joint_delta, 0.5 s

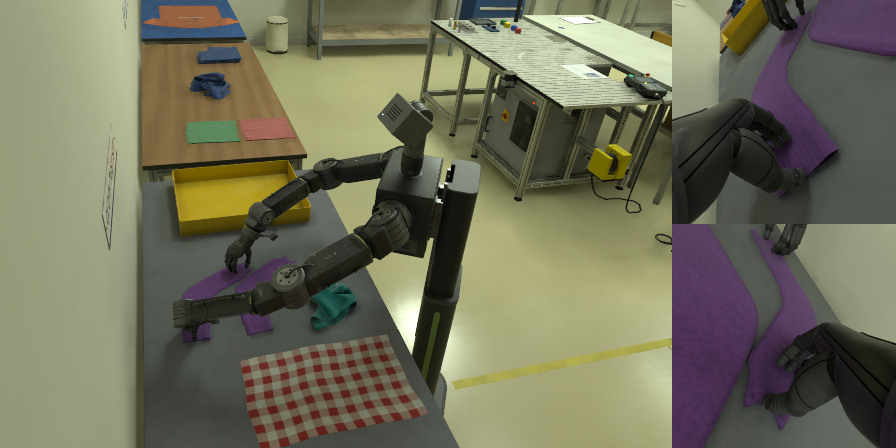R joints 69 9 -91 66 73 -38 -1, 571 94 15, 2 2 -100, 50 86 3, 34, tips 13 16 105, 17 62 106, 4 63 105, -10 63 102, -23 64 92. L joints 62 46 -67 33 119 -70 -91, 581 417 15, 2 -3 -100, -45 89 -3, 34, tips 13 -16 105, 17 -63 105, 4 -62 105, -10 -63 102, -23 -65 92. Torso joints 715. Base. Camera -56 1481 1236, 18 -81 -56, -96 -26 6

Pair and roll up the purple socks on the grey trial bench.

R493487502476506505484466t504538485i500478494m500488497r500493500l500492500 L499488502484498501494466t504463485i500521494m500510496r500506500l500506500 B500500500
